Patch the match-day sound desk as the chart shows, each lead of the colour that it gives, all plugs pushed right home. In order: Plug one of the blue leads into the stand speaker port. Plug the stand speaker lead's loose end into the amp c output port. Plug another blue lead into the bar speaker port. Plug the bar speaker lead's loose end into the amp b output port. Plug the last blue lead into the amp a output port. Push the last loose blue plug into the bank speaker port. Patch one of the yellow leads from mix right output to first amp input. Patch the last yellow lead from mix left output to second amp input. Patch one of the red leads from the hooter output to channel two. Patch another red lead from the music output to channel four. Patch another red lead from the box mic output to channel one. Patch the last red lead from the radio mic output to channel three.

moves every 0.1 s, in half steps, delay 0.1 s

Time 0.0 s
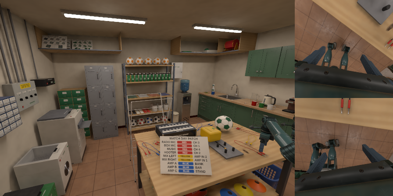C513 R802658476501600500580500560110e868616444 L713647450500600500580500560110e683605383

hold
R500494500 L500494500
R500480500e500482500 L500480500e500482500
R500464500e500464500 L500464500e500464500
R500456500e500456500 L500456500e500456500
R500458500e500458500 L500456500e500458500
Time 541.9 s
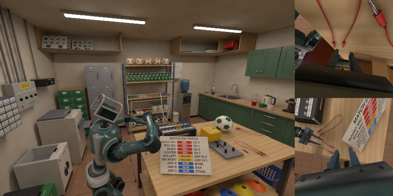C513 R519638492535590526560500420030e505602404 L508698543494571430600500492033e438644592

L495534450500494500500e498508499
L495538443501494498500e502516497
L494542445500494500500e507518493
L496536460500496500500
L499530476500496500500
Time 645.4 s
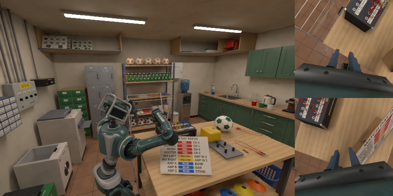C513 R536638501532590529569500427030e530602407 L475638580537590523554500416030e392605598

B482469426
R498500499 B482467424
B481466421
B480466420
B480466420
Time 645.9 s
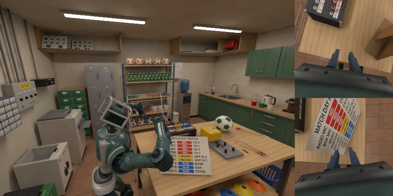C513 R540638447539590519545500411030e506602358 L504639540542590512527500404030e430605581

B481466420
B481467422
B482468425
B483470429
B484472433
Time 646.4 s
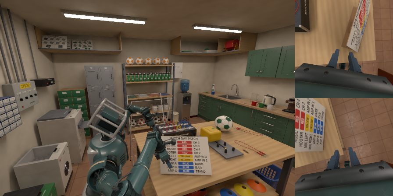C513 R527638393543590507516500401030e469602318 L521638492544590499497500400030e462605554

B485474439
B487476445
B489479451
B491482459
B493486466
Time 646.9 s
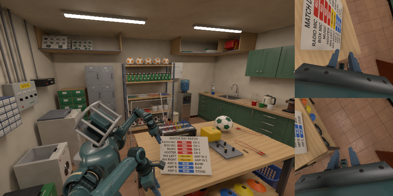C513 R508638357543590498495500400030e437602298 L523638455543590489475500403030e478605530

B495489475
B496493483
B498496492
B501498499
B503497503
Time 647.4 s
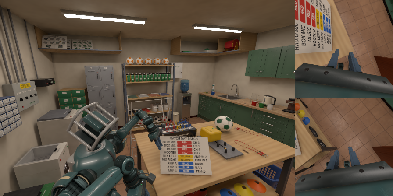C513 R500638347543590494488500401030e428602294 L522638444542590486469500405030e482605523

B506494504
B509490505
B512487507
B514485510
B517482512
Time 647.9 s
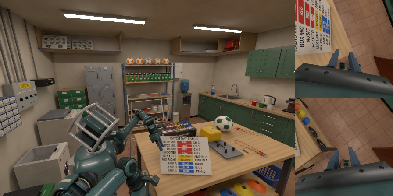C513 R505638343543590495490500401030e435602288 L525638441542590487471500404030e483605518

B519479513
B522477514
B524475515
B526473517
B528471519
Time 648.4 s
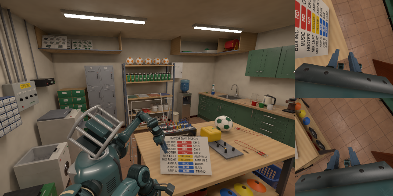C513 R518638334543590497495500400030e452602274 L533638432543590489476500403030e487605507

B530469520
B531467520
B533466521
B534465522
B535464523
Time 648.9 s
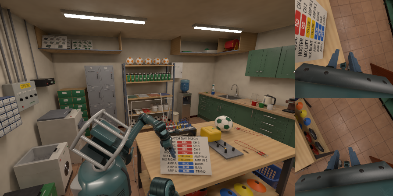C513 R538638322543590501503500400030e477602256 L545638421543590493484500401030e493605491

B536463524
B536462524
B536462524
B537463524
B537463524
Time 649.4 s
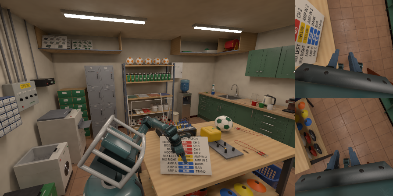C513 R562638310543590505512500401030e508602239 L559638409544590497493500400030e502605474

B536463523
B535463523
B534464523
B533465522
B533466521
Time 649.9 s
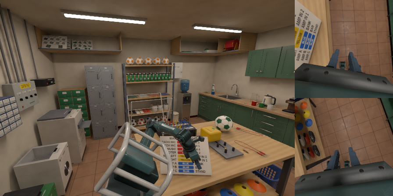C513 R587638300542590509521500402030e539602225 L575638399544590501502500400030e511605458

B531468520
B529470519
B527472518
B525474517
B523476515
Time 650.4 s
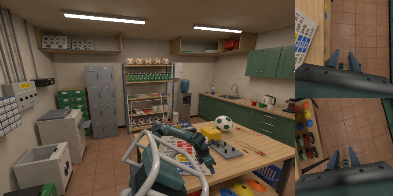C513 R608638294541590512528500404030e565602215 L589638391544590504509500400030e521605446

B521478514
B519480512
B516483511
B513486509
B511489507
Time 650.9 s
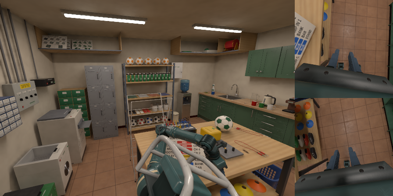C513 R622638290541590514533500406030e581602210 L598639387543590506514500401030e527605439

B508491505
B505494503
hold
hold
hold
